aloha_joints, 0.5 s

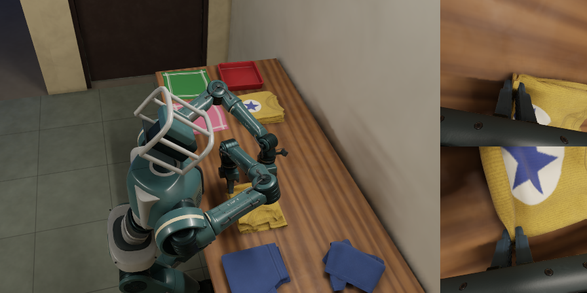R joints 101 -13 -104 92 -77 87 102, 305 98 19, 2 -24 -97, -1 -97 24, 8. L joints 104 34 -112 101 -75 62 60, 460 94 20, 0 -22 -98, 0 -98 22, 7. Torso joints 253. Base. Camera -86 -942 1384, 22 67 -71, 96 -26 5
[1.807, 0.600, -1.963, 1.758, -1.308, 1.087, 1.056, 0.07, 1.766, -0.229, -1.809, 1.600, -1.349, 1.524, 1.785, 0.07, 0.253, 0.000, 0.000, 0.000]

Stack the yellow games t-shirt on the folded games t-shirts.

[1.826, 0.589, -1.954, 1.763, -1.300, 1.107, 1.072, 0.04, 1.781, -0.205, -1.791, 1.627, -1.335, 1.529, 1.786, 0.04, 0.253, 0.000, 0.000, 0.000]
